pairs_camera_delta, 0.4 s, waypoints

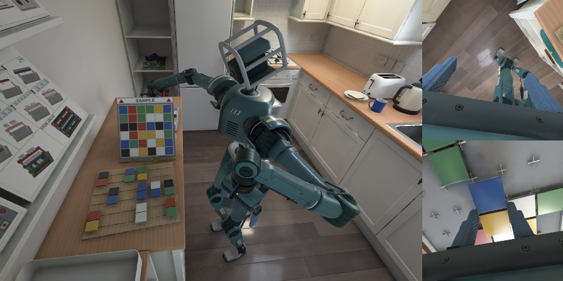R -414 -217 1556, -3 78 62, -5 -63 78, 46. L 85 221 661, -4 78 62, -67 -48 57, 110. Base. Camera 876, 4 -78 -62

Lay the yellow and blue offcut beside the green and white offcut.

R: position x=+1 y=+4 z=+7 rotation rx=+0.2 ry=-1.1 rz=-0.3 grip=-8 | L: position x=+0 y=+0 z=+0 | base forward=+0 left=+0 turn_left=+0.0
